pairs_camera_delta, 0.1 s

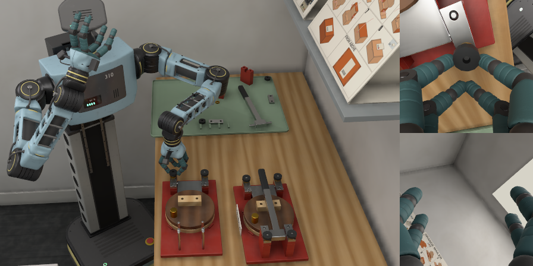R -290 -303 1343, 36 -93 -4, -42 -12 -90, 99, tips 19 -58 131, 19 58 131, -19 58 131, -19 -58 131. L -90 127 1758, 3 73 69, -96 -18 23, 23, tips 19 19 131, 19 -20 131, -19 -6 130, -19 5 130. Base. Camera 1282, 0 -78 -63

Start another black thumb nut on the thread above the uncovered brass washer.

R: position x=+0 y=+0 z=+0 grip=+1 thumb thumb_x=+0 thumb_y=+0 thumb_z=+0 index index_x=+0 index_y=+0 index_z=+0 middle middle_x=+0 middle_y=-1 middle_z=+0 | L: position x=+10 y=+4 z=-6 rotation rx=+0.2 ry=+26.1 rz=+21.0 grip=-15 thumb thumb_x=+0 thumb_y=-10 thumb_z=-3 index index_x=+0 index_y=+19 index_z=-7 middle middle_x=+0 middle_y=+15 middle_z=-8 ring ring_x=+0 ring_y=-15 ring_z=-8 | base forward=+0 left=+0 turn_left=+0.0
